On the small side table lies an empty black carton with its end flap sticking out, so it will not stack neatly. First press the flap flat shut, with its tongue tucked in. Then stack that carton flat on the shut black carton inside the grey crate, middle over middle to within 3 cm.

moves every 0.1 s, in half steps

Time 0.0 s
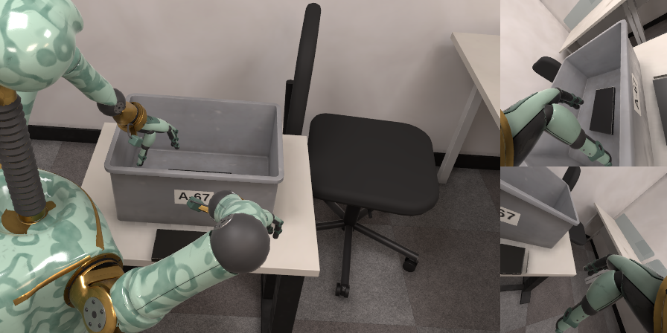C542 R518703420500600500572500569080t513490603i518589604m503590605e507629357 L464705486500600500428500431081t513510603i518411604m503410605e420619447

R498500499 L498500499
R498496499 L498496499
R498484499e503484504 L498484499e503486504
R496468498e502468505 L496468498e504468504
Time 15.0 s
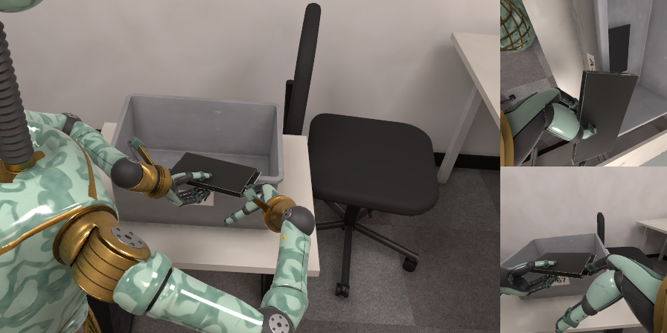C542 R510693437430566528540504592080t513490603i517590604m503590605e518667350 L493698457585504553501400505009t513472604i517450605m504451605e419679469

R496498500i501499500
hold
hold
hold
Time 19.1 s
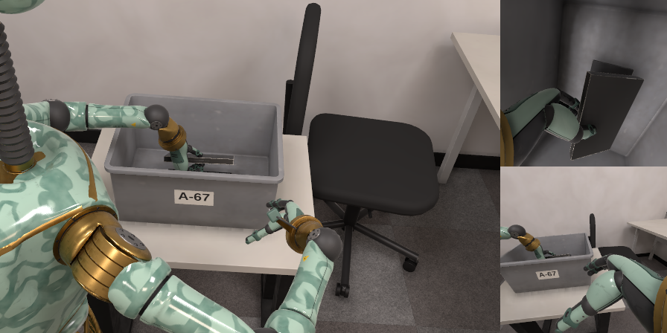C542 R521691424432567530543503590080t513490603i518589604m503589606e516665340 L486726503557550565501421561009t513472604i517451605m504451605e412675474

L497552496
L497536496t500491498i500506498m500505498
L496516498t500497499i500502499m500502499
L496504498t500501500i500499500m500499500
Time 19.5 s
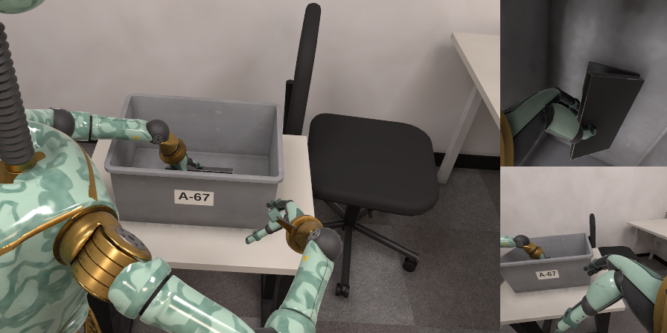C542 R521691424432567530543503590080t513490603i518589604m503589606e516665340 L486734503558551564501421561010t512473605i518451605m504451605e413678472

Lt500502500i500497500m500498500
Lt500503500i500496500m500496500
Lt500503500i500496500m500496500
Lt500502500
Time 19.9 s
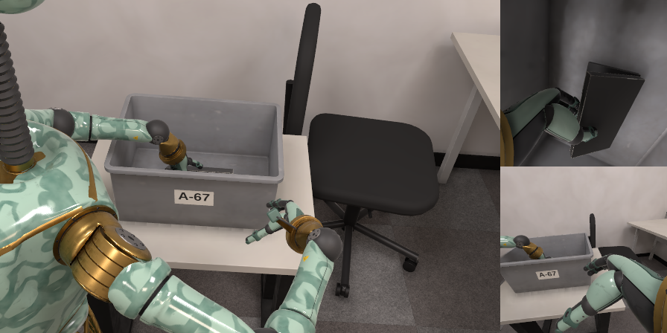C542 R521691424432567530543503590080t513490603i518589604m503589606e516665340 L486734503558551564501421561017t512476605i518447605m504447605e413678472

hold
L497498496t500503500i500496500m500496500
L496494494497500501500
L494490490i500497500
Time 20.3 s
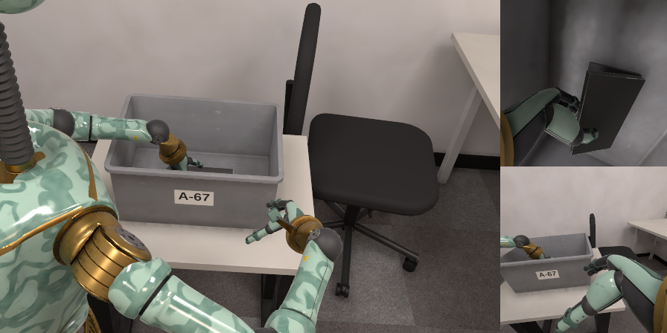C542 R521691424432567530543503590080t513490603i518589604m503589606e516665340 L486734503557551564502421562023t512479605i518443605m504443606e413678472

L496498489496500500500t500504500i500496500m500496500
L496512489491500500500
L497518492489500499500t500505500i500495500m500495500
L497518492491500500500
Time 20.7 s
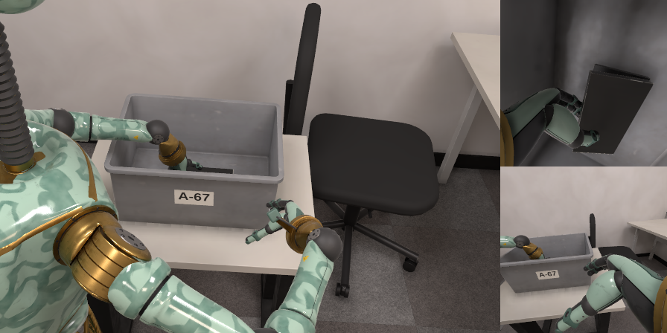C542 R521691424432567530543503590080t513490603i518589604m503589606e516665340 L486736501558555561501425566032t512483605i518439605m504438606e414678471

L496518489491500500500
L496520487488500501500
L496520487490500502500
L495518488493500501500
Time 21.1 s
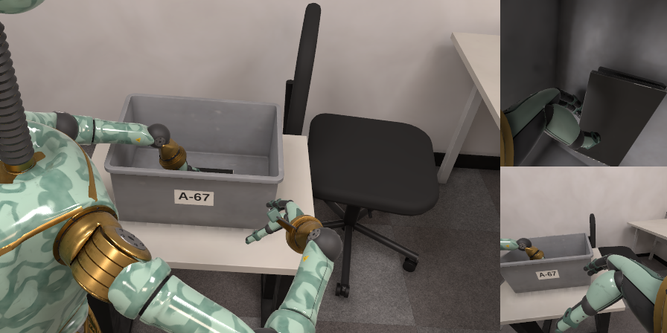C542 R521691424432567530543503590080t513490603i518589604m503589606e516665340 L486740498557559557502430572034t512485605i517441604m504436606e416679470

L496514491496500500500t501500500
L497510492i501490502
Li501487502
L496506498i501485503
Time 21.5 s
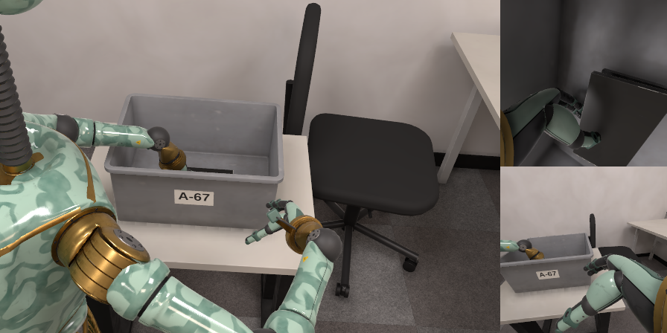C542 R520691424432567530543503590080t513490603i518589604m503589606e517665341 L486741497557560555501432573031t513485605i517446603m504436606e416680469

Li501483503
Li502481503
Li502479502
Li502477502
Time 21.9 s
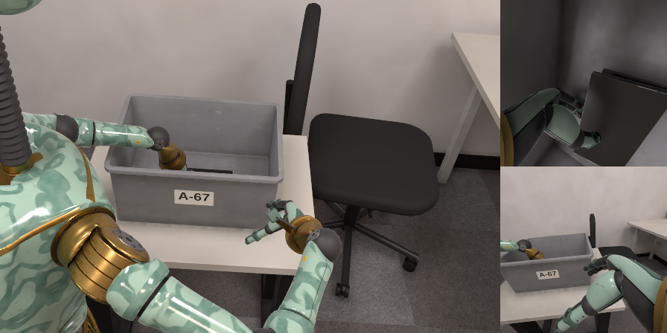C542 R520691424432567530543503590080t513490603i518589604m503589606e517665341 L486741497558560555501431573031t513485605i517445604m504436606e416680470

Li502476501
Li502474501
Li502473500
Li503473500
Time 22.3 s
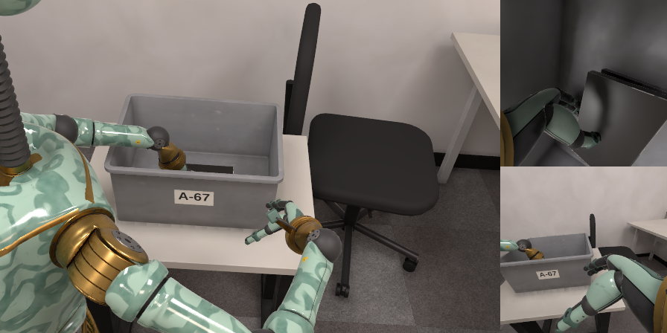C542 R520691423432567530543503590080t513490603i518589604m503589606e517665341 L486740496558560555501431573033t513485605i517442605m504436606e416680470

Li503473499
Li503472499
Li503472499
Li501492500
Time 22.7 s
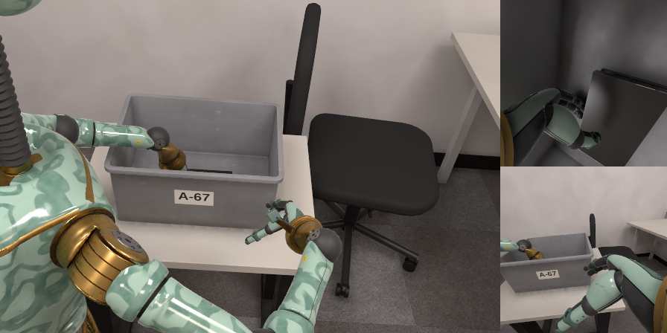C542 R520691424432567530543503590080t513490603i518589604m503589606e517665341 L486741496557561555502432573040t513485605i518429605m504436606e416680469

Li501495500
Li501496500
Li501497500
Li501498501
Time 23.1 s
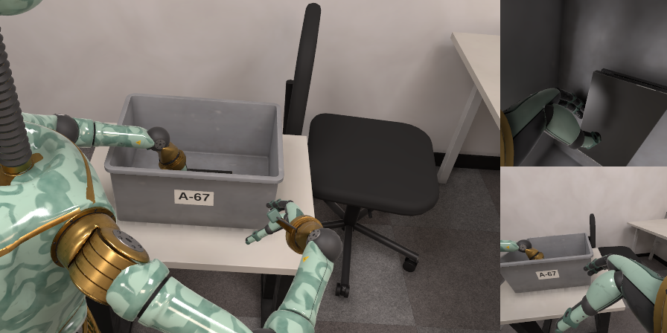C542 R521691424432567530543503590080t513490603i518589604m503589606e517665341 L486741496557561555502432573039t513485605i518430605m504436606e416680469

Li501499501
hold
Li501498500
Li501499500
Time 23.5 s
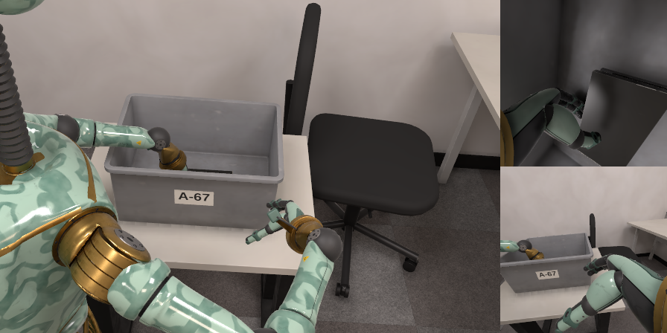C542 R521691424432567530543503590080t513490603i518589604m503589606e517665340 L486742496557561555502432573038t513485605i518433606m504436606e416680469

L495502493
L496498487i501499500
L496480487i501499500e494502499
L495460493t500503500i500497500m500498500
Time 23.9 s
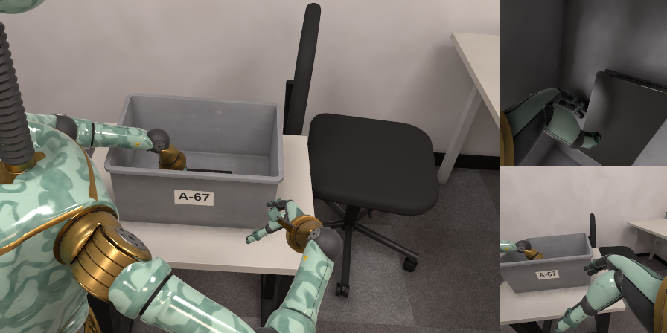C542 R521691424432567530543503590080t513490603i518589604m503589606e517665340 L486740495557561555502432573038t513485605i519433606m504436606e414680469

L496436498504500500500i499499500
L498418499509500500500t500504500m500497500
L498410499510500498500t500504500i499499500m500496500
L497408501510500498500
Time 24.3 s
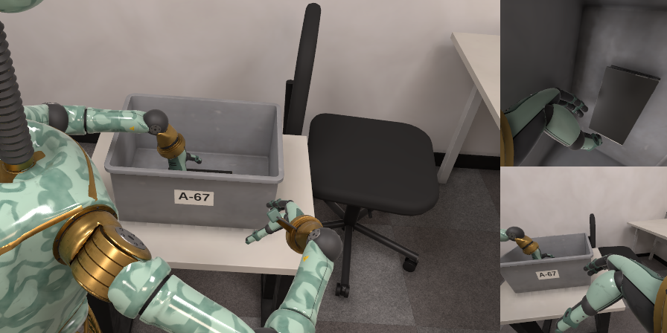C542 R521691424432567530543503590080t513490603i518589604m503589606e516665340 L485723494557557559502428569044t513489605i518432606m504433606e410675474

L497408501509500500500t500505500i500496500m500495500
L497410501509500500500t500503500i500497500m500497500e506472514
L497410501510500498500t500505500i500495500m500495500e510474512
L499410502510500498500
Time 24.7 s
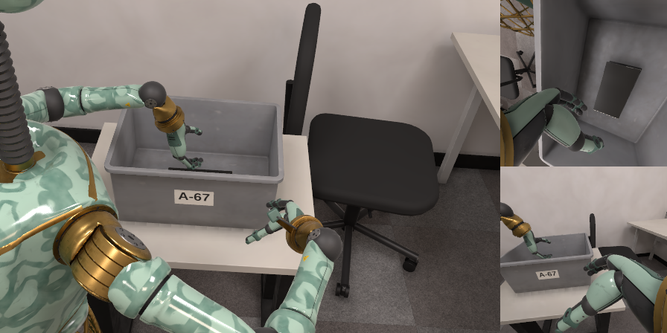C542 R521691424432567530543503590080t513490603i518589604m503589606e516665340 L485703495557553563501423564052t513493605i518428606m504428606e410669478

L499408502512500499500t500506500i500494500m500494500
L497414501512498499500
L497446501
L497480501
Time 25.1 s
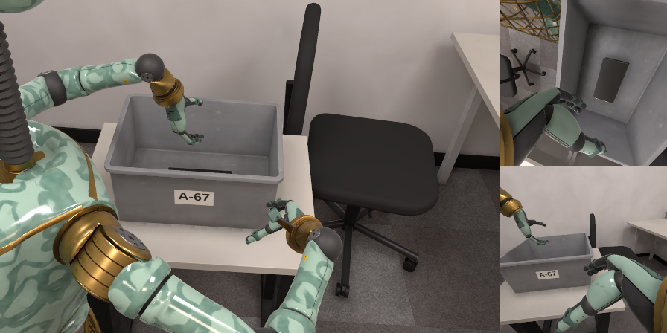C542 R521691424432567530543503590080t513490603i518589604m503589606e516665340 L485686495557548567501419558063t513498605i518423606m504422606e412661480

hold
hold
L496502498
hold
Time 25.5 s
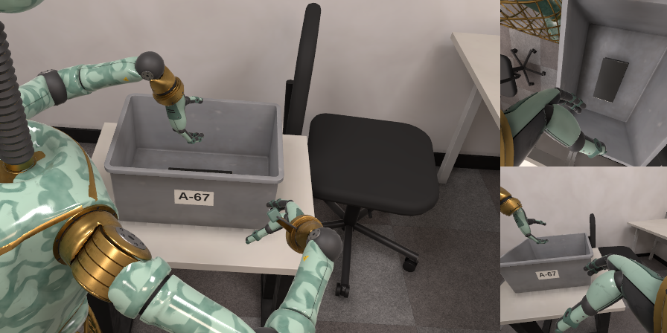C542 R521691424432567530543503590080t513490603i518589604m503589606e516665340 L485686495557548566501419558064t513499605i518422606m504422606e412661480

hold
hold
hold
hold
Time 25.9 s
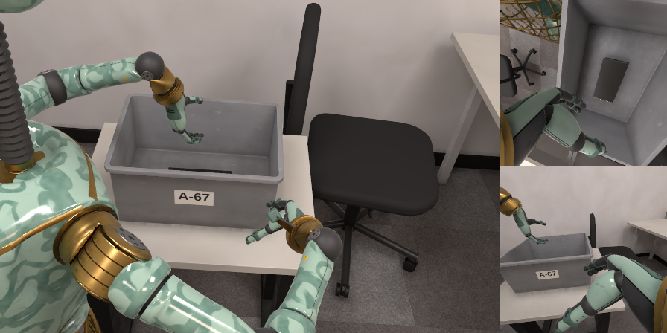C542 R521691424432567530543503590080t513490603i518589604m503589606e516665340 L485686495557548567501419558064t513499605i518422606m504422606e412661480

hold
hold
